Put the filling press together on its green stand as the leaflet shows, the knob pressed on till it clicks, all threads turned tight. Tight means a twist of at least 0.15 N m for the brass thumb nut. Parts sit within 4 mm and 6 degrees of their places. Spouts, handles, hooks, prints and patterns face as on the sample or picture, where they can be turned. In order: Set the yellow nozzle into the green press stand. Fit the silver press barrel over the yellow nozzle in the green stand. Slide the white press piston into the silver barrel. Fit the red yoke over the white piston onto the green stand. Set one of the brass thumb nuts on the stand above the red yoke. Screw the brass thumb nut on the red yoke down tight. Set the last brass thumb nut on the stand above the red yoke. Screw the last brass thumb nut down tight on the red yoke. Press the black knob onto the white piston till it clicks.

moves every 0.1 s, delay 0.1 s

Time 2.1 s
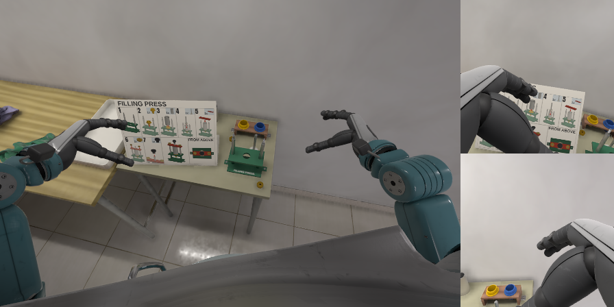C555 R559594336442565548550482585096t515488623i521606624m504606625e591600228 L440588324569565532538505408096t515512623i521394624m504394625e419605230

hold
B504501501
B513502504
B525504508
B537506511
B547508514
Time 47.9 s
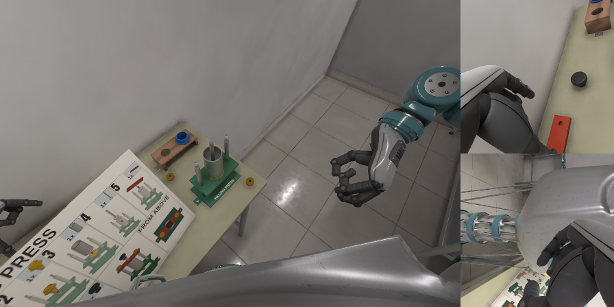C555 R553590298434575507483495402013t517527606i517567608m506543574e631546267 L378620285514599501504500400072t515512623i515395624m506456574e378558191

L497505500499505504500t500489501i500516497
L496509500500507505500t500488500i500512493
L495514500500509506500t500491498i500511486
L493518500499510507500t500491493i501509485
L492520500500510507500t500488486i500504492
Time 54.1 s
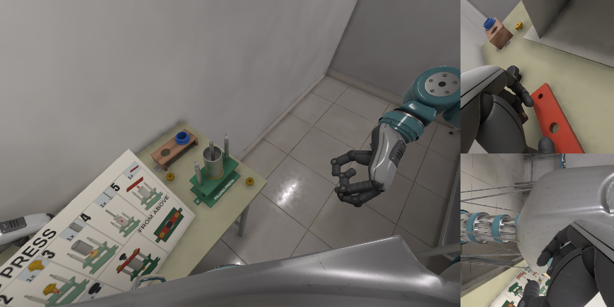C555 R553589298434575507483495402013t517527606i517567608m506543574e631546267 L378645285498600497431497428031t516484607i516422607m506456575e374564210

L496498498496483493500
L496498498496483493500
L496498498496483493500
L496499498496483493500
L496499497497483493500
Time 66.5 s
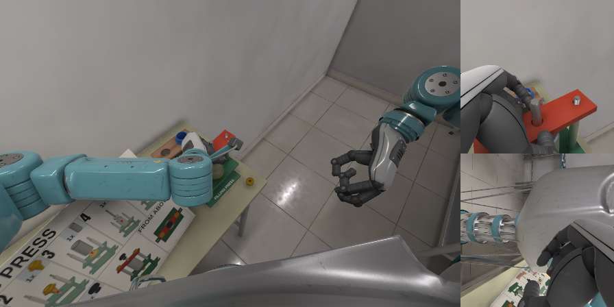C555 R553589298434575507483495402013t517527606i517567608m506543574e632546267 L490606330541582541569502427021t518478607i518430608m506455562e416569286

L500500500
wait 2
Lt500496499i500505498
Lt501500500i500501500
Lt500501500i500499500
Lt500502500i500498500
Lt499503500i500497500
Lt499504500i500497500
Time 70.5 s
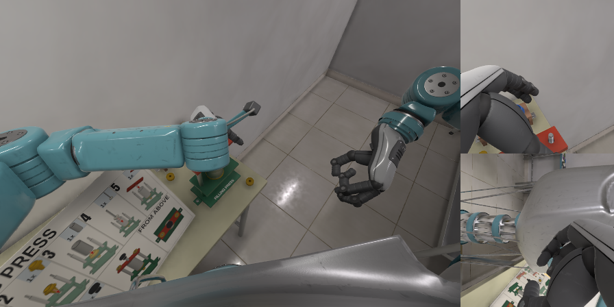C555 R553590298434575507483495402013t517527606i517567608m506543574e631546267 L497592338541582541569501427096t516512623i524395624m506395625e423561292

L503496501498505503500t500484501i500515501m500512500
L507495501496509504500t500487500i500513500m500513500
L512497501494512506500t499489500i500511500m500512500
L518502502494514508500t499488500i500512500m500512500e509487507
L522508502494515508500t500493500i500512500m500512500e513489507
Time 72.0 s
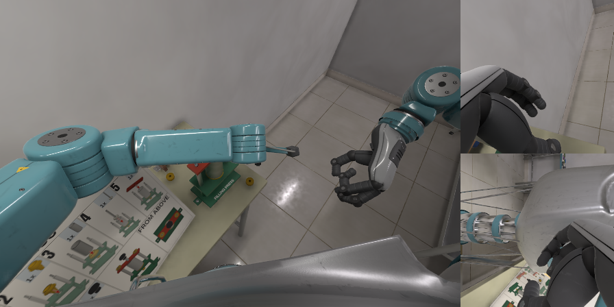C555 R553590298434575507483495402013t517527606i517567608m506543574e631546267 L521618334518598501505500400044t515483624i524424625m507424625e441565293

L492542491501515510500e498529483
L490534493501513509500e496520487
L493525495501510506500e498515489
L497519498501506504500e501514489
L500510499e502510492
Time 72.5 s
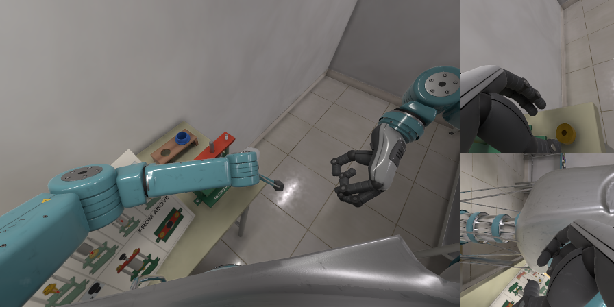C555 R553589298434575507483495402013t517527606i517567608m506543574e632546267 L517637330501600499480500402044t515483624i524424625m507423625e441578285

hold
L500500500
hold
hold
L502509499t500496500i500505500m500504500
L504518499t500495500m500505500
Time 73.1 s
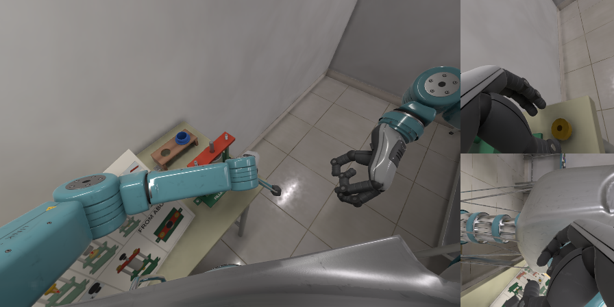C555 R553590298434575507483495402013t517527606i517567608m506543574e631546267 L517640330500600500478500402044t515483624i524424625m507423625e442581283

L504522499i500505500
L503518500t500496500i500505500m500505500
L501511499t500496500i500505500m500505500
L500504500t500496500i500505500m500505500
Lt500496500i500505500m500505500
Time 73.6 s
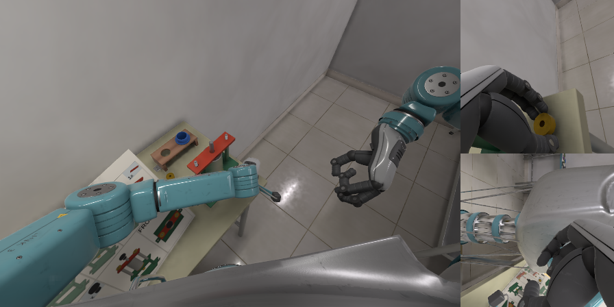C555 R553590298434575507483495402013t517527606i517567608m506543574e631546267 L518649329500600500478500402030t515476624i524432625m507431625e445584281

L500500500t500496500i500505500m500505500
Lt500496500i500506500m500505500
Lt500501500i500501500m500505500
Lt500496499i499502499m499501499
Lt501490497i499504498m499502498
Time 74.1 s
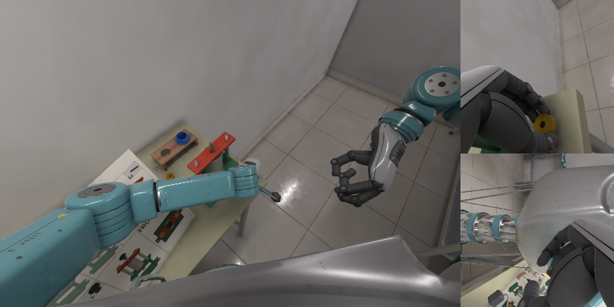C555 R553590298434575507483495402013t517527606i517567608m506543574e631546267 L518649329500600500478500402023t515475625i524437626m507437626e445584281

Lt501483496i499507498m499504498
Lt501483496i499508498m500506498
hold
Li498510497m500507497
hold
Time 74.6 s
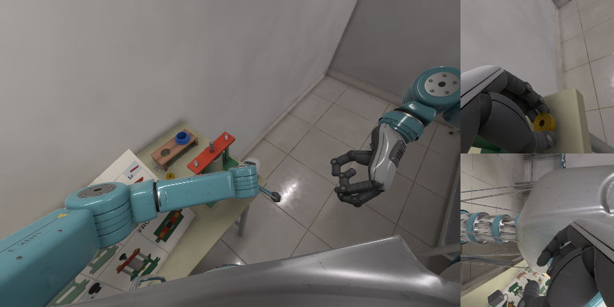C555 R553590298434575507483495402013t517527606i517567608m506543574e631546267 L518649329500600500478500402020t515472624i524436626m506437625e445584281

Le500494506
Le500485513
Le501478517
Le503475518
Le505474517
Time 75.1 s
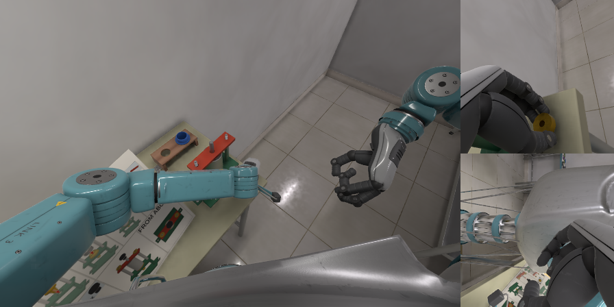C555 R553590298434575507483495402013t517527606i517567608m506543574e631546267 L518649329500600500478500402020t515472624i524437626m506437625e445579285

Le507474515
Le507480511
hold
hold
hold
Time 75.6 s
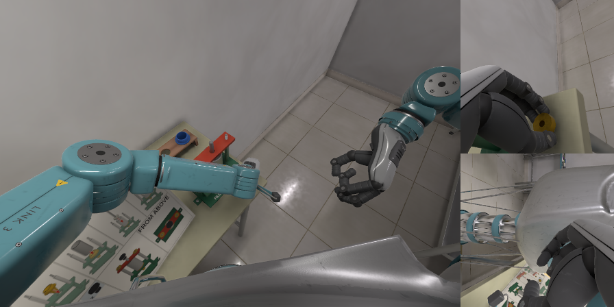C555 R553590298434575507483495402013t517527606i517567608m506543574e631546267 L518649329500600500478500402020t515472624i524437626m506437625e448568291

L500490500e495499501
L501478500e490499501
L500463502500501500500e485499501
L500452504500502500500e484500501
L500445507500502500500e486500500
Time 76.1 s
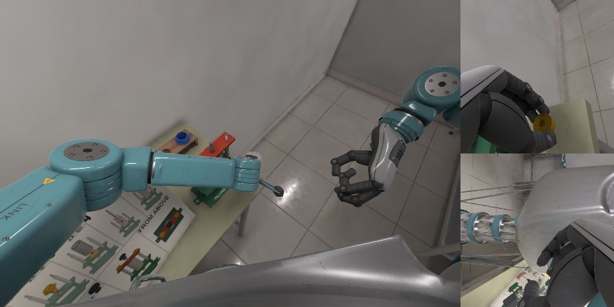C555 R553590298434575507483495402013t517527606i517567608m506543574e631546267 L518638329500600500477500403020t515472624i524437626m506437625e444568292

L500443509e491495503
L497443511e494484508
L493444512e492475511
L484447512e486473510
L475452511499499500500e478475507
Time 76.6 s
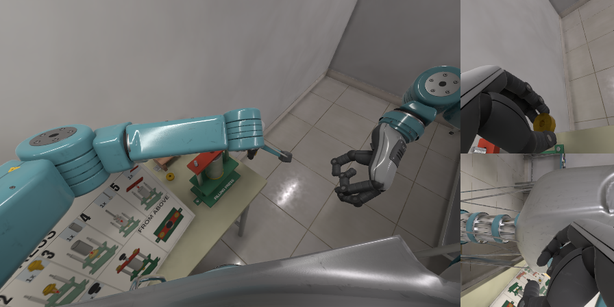C555 R553589298434575507483495402013t517527606i517567608m506543574e631546267 L516608335500600500476500403020t515472624i524437626m506437625e439562294

L465462511499498500500e470480503
L461474511500498500500
L468489508500498500500
L480500505500498500500
L492504502
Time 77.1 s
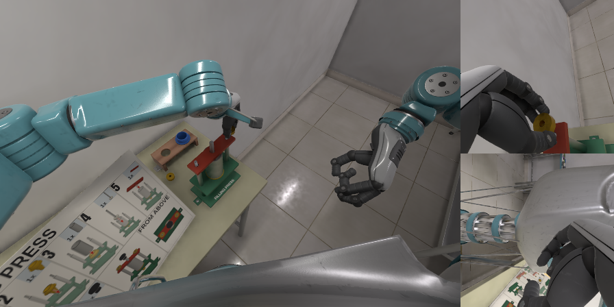C555 R553589298434575507483495402013t517527606i517567608m506543574e632546267 L500594339501600500479500402020t515472624i524437626m506437625e425554295

L498502501500499501500
hold
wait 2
L500501500
L500504500
L500506500
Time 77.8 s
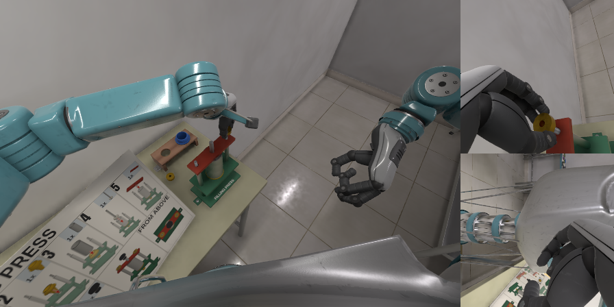C555 R553589298434575507483495402013t517527606i517567608m506543574e631546267 L499595340500600500480500402020t515472624i524437626m506437625e424554295

L500506500
L500506500
L500506500
L500506500
L500506500
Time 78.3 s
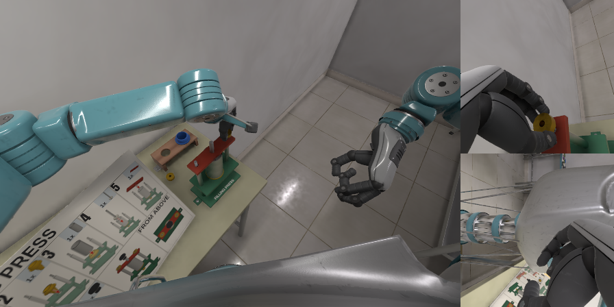C555 R553589298434575507483495402013t517527606i517567608m506543574e631546267 L499598340500600500480500402020t515472624i524437626m506437625e424556295

L500506500
L500504500t502485496m500505499
L500500500
hold
hold
hold
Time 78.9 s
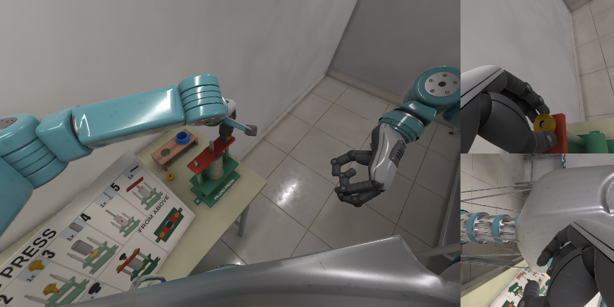C555 R553589298434575507483495402013t517527606i517567608m506543574e631546267 L499600340500600500480500402022t515473624i524436626m507437625e424557294

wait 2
Lt502487496i499508498
Lt501494499i500503499m500502499
L500500500t500501500i500499500m500499500
Lt500501500
Lt500502500i500498500m500498500
Lt500502500i500498500m500498500
Lt500504500i500495500m500494500
Lt500507500i500491500m500491500
Lt500505500i500493500
hold
Lt501500500
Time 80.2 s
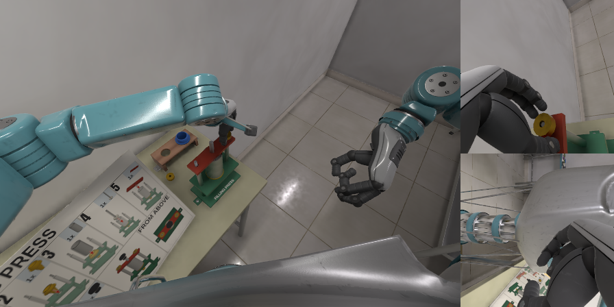C555 R553589298434575507483495402013t517527606i517567608m506543574e631546267 L499600340500600500480500402039t515480624i524427626m507427625e424557294

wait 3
L500499501
L496500508
L491501518
L492501523
L498500523
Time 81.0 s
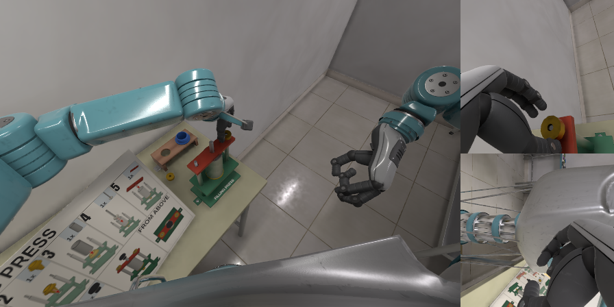C555 R553589298434575507483495402013t517527606i517567608m506543574e631546267 L497600344500600499480499402043t515484625i524427626m507426625e423556294

L509500518500500499500t501495500
L518500512t503494500
L521500501t504495500
L521500490t506498500
L512501482t505502500
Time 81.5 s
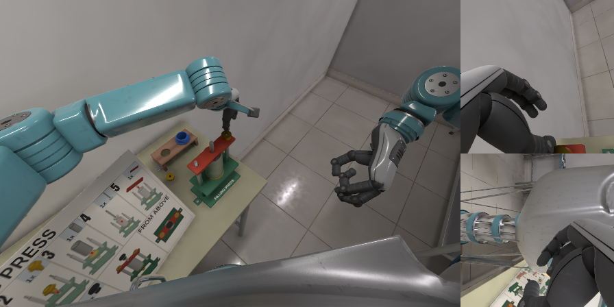C555 R553589298434575507483495402013t517527606i517567608m506543574e631546267 L502600350500600499480499402033t513475624i524427626m507426625e429556296

L502502479t504505500
L491501482t501507501e486501497
L483501488t498508501
L480501499t496507501
L480501509t493504500
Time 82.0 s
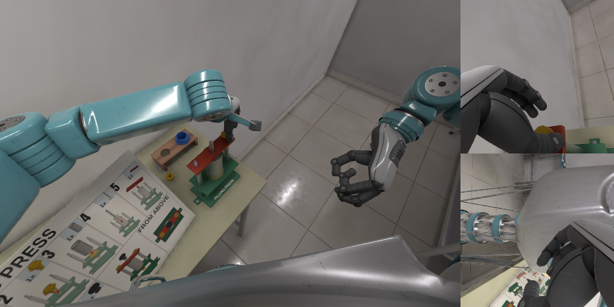C555 R553589298434575507483495402013t517527606i517567608m506543574e631546267 L500600343501600500480500402040t521481625i524427626m507426625e426557295

L488501517t493500500
L498501520t494496499
L509500517t497493499
L517500511t501492500
L521500501t504493500
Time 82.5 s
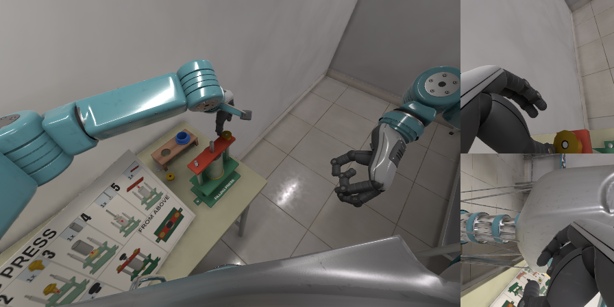C555 R553589298434575507483495402013t517527606i517567608m506543574e632546267 L498600350500600499480499402042t509483624i524427626m507426625e426556295

L520500491t506496500
L513500482t507501501
L503501478t506505501e494501499
L491501481t503508502
L482501489t500509501
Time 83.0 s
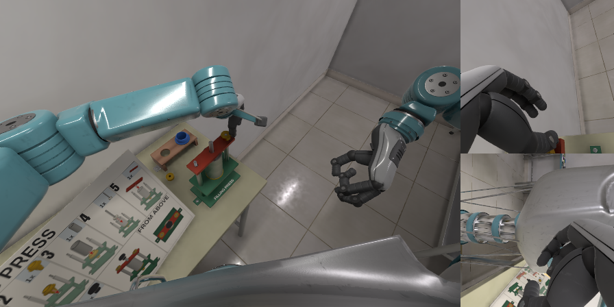C555 R553589298434575507483495402013t517527606i517567608m506543574e631546267 L504600344501600500480500402033t518474624i524427626m507426625e430556296

L480501499t497508501
L480501509t494505500
L488501517t493500500
L498501521t494496500
L509501517t497493500
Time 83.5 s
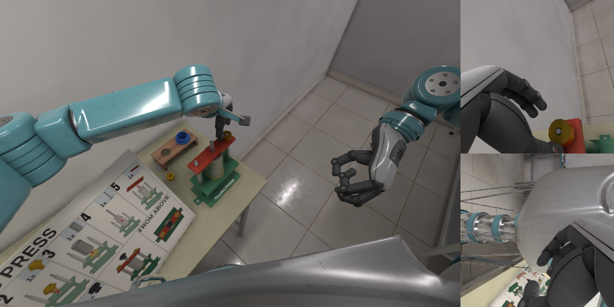C555 R553589298434575507483495402013t517527606i517567608m506543574e632546267 L497600347500600499480499402047t514488625i524427626m507426625e424556294

L517500511t501491500
L520500501t504493499
L520500491t507495500
L514500482t507500500
L504501478t506505501
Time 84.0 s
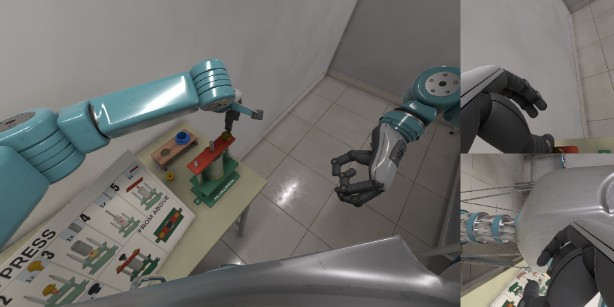C555 R553589298434575507483495402013t517527606i517567608m506543574e631546267 L504600349500600500480500402032t513473623i524427626m507426625e430556296

L492501481t503508501e486501497
L482501488t500509501
L480501499t497508501
L481501509t494505501
L488501517t494500500
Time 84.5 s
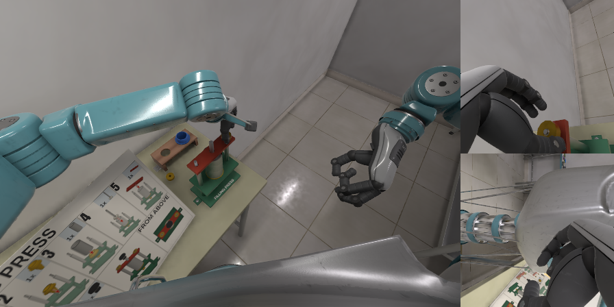C555 R553589298434575507483495402013t517527606i517567608m506543574e631546267 L499600343501600499480500402043t520485625i524427626m507426625e425557295

L497501521t495496500
L509501518t497493499
L518500512t500492499
L521500501t503493500
L520499491t506496500
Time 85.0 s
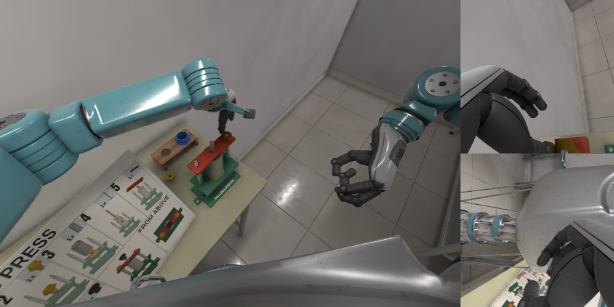C555 R553589298435575507483495402013t517527606i517567608m506543574e632546267 L500600351500600499480499402039t508480623i524427626m507426625e428556295

L514500482t509499501
L507501477t512504502e497501499
L497501479t512511503
L488502483t510518504
L487505488t506524504
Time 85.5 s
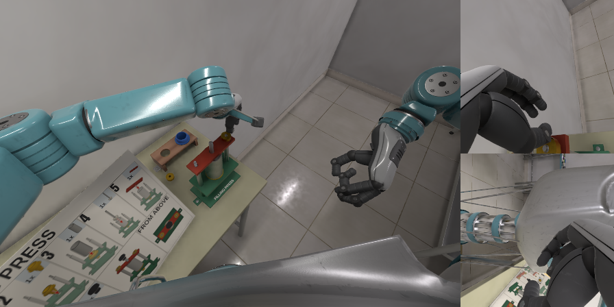C555 R553590298434575507483495402013t517527606i517567608m506543574e631546267 L502599344501600501480501402020t518461620i524427626m507426625e428556295

Lt500529505
Lt495534505
Lt493539505
Lt491542504
L502505499t489545503
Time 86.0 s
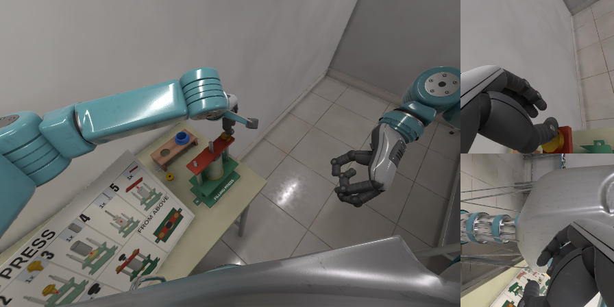C555 R553590298434575507483495402013t517527606i517567608m506543574e631546266 L500599344501600501481501402021t526462620i524427626m507426625e425556294

L516499512t487548502
L524498517t488537498
L520497503t494505500
L506497485t500479502
L492499477t503474502
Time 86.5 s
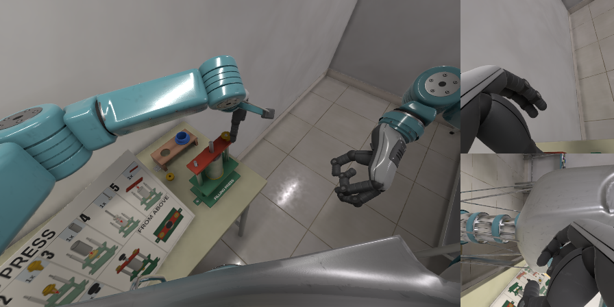C555 R553590298434575507483495402013t517527606i517567608m506543574e631546266 L507597346500600499480499402065t511506623i524427626m507426625e433554296

L484502481t504479500
L480509489e477504494
L481512495
L488508498t500498500
hold
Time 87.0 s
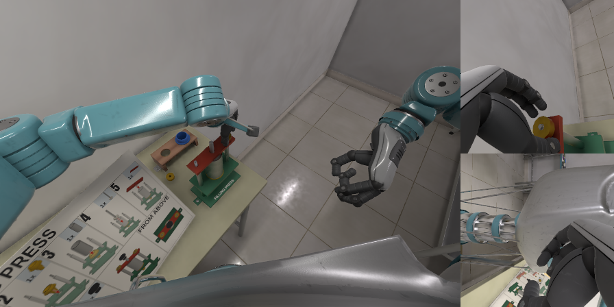C555 R553589298434575507483495402013t517527606i517567608m506543574e631546267 L499601340500600500480500402039t515481624i524427626m507426625e424557294

hold
hold
Lt500498500i500503500m500502500
L500500500500501500500t500495500i500506500m500505500
hold
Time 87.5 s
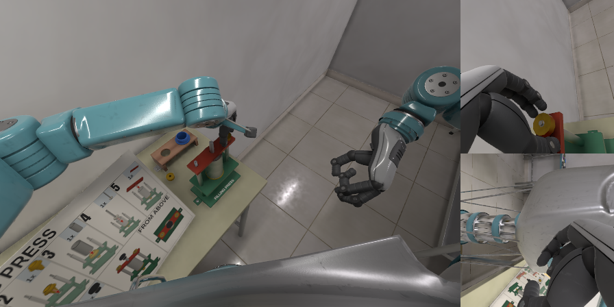C555 R553589298434575507483495402013t517527606i517567608m506543574e632546267 L499601339500600499480500402037t515479624i524428626m506427625e423557294

L500500501500501500500t500495500i500506500m500505500
L500500501500502500500t500496500i500506500m500505500
Lt500496500i500506500m500505500
L499500500500502500500t500495500i500506500m500505500
Lt500499500i500502500m500501500
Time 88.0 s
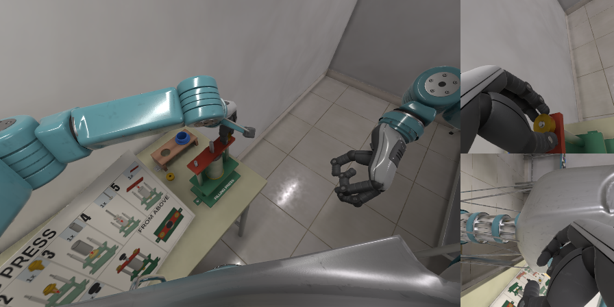C555 R553589298434575507483495402013t517527606i517567608m506543574e631546267 L499601340500600499477500403023t515473625i524436626m507434626e423557294

L500500499500502500500t501488497i499507498m500505498
L500501499t502474491i497514495m499512495
L500501500500502500500t504463483i496520491m499518491
L500500500500506500500
L499500500500512500500t504464484i497521492m499519492
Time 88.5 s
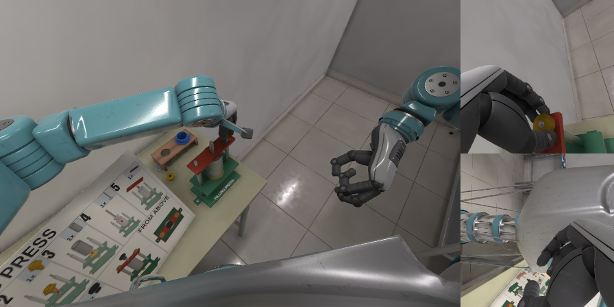C555 R553589298434575507483495402013t517527606i517567608m506543574e631546267 L499601340500600500473500404019t515470624i524438625m506436625e422557294

L499500500500519500500i497520492m499519492
L499500500500525500500
L500500500500529500500
L500500499500530500500t499464483i497521492m499516492e489491499
L500500499500530499500
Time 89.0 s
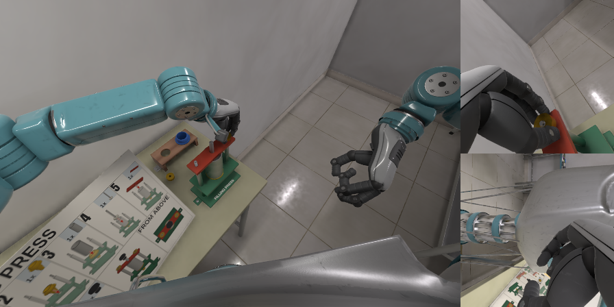C555 R553590298434575507483495402013t517527606i517567608m506543574e631546267 L499601340500600500438500421017t522470624i523438626m506438625e417556292

L500500499500529499500t495464484m500515493
L501500499500529500500
L501500499500530500500t493465484
L501500499500531500500
L501500498500530500500t491465483i496522491m500514493
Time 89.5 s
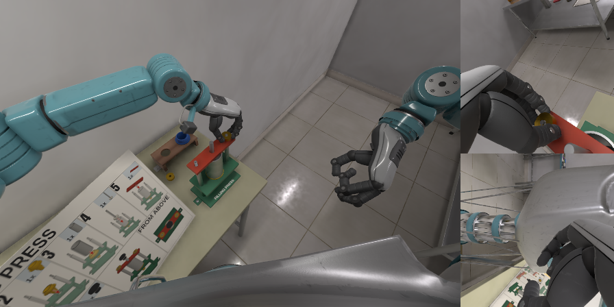C555 R553589298434575507483495402013t517527606i517567608m506543574e632546267 L499601340500600499408500462016t524469624i525437626m506439624e416553293

L501499498500521499500
Lt488465483m500512494
L501499497500504500500
Lt485465483
hold
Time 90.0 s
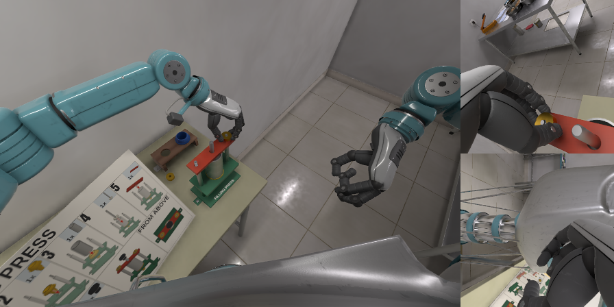C555 R553589298434575507483495402013t517527606i517567608m506543574e632546267 L499601340501600499401501484015t526469624i525437626m506440624e419554294

L500500499500500500500
Lt484465482i496521491
Lt483465482
hold
L500500500500500500500
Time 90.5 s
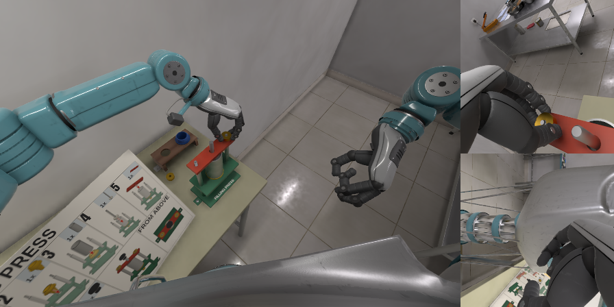C555 R553589298434575507483495402013t517527606i517567608m506543574e631546267 L499601340501600499402501483015t525469624i526438626m506440624e419554294

hold
Lt484464483i495519493m500511495
hold
Lt488470487i496516494m500509495
L500500499t494489497i500507498m500504498
L500499498501502501500t500501500i501500500m500500499
Lt500502500i501500500m500499500
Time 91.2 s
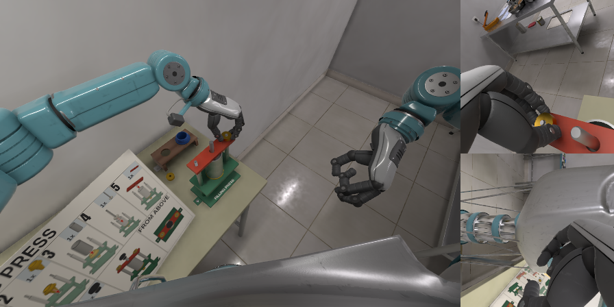C555 R553589298434575507483495402013t517527606i517567608m506543574e631546267 L499601340501600499402501481017t524470624i524437626m506439624e419554294

L500499498500500501500t499502500i501499500m500498500
Lt498502500i501499499m500498500
L500499498t497505500i501495499m500495500
L500498499t494509500i500490499m501490500
L500496500t493506500i498492500m501489500
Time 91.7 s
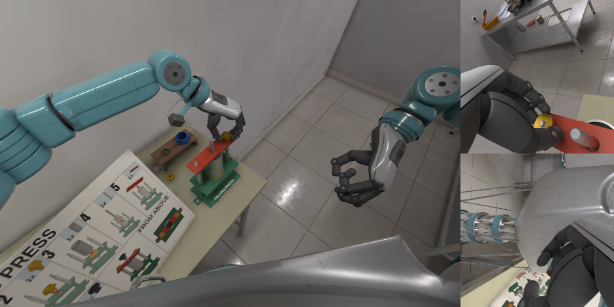C555 R553589298434575507483495402013t517527606i517567608m506543574e631546267 L499601340500600500402500481023t524473624i526434625m506436625e419553294

L500493500500499500500t494503500i498496500m501493500
L500491500t496500500m500498500
L499490500t497500500
L499491500m500501500
L500495500
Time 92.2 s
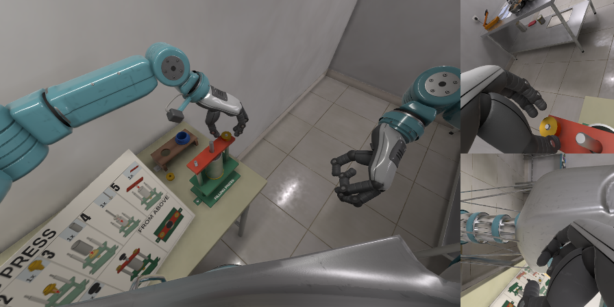C555 R553589298434575507483495402013t517527606i517567608m506543574e631546267 L499597340500600500402500481037t516479624i524427625m507426625e418552294

Lm500501501
hold
hold
Le499493501
Le497482503
